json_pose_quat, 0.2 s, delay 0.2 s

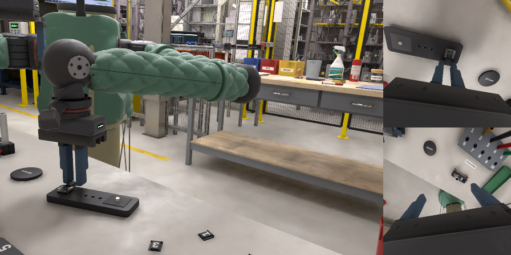R 639 -53 1061, 0 0 -100, 0 -100 0, 110. L 842 111 850, -1 0 -100, -41 -91 0, 17. Camera 1423 227 1102, -95 17 -25, 16 99 6
{"right": {"position": [0.639, -0.053, 1.061], "rotation": [0.001, 1.000, 0.000, -0.001], "gripper": 0.110}, "left": {"position": [0.842, 0.111, 0.850], "rotation": [0.001, -0.977, 0.211, 0.003], "gripper": 0.017}}

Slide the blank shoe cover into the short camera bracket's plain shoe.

{"right": {"rotation": [0.001, 1.000, 0.000, 0.000]}, "left": {"position": [0.846, 0.110, 0.849], "gripper": 0.009}}
